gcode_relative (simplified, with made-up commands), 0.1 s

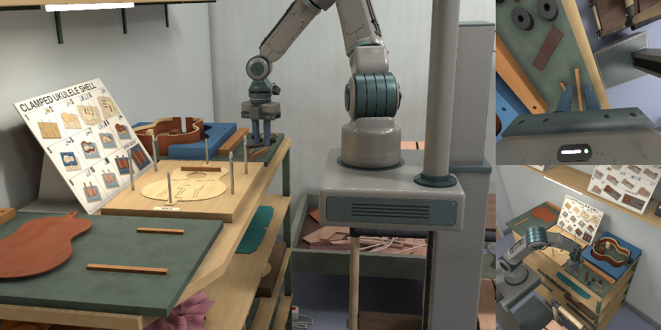R 379 -258 934, 0 1 -100, -95 30 1, 23. Base. Camera 81 1357 1346, 20 -94 -28, -98 -20 -4

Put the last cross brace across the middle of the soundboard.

G4 P0
